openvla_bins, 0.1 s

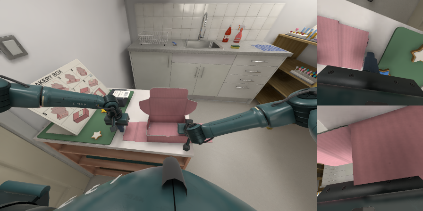R 152 118 617, 4 4 100, -100 -3 4, 2. L -212 140 610, 0 72 69, -100 -1 2, 0. Base. Head 6 43. Camera 535, 0 -73 -69

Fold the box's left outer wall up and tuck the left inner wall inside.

128 128 128 128 128 128 1 130 128 129 128 128 128 0 128 128 128 128 128
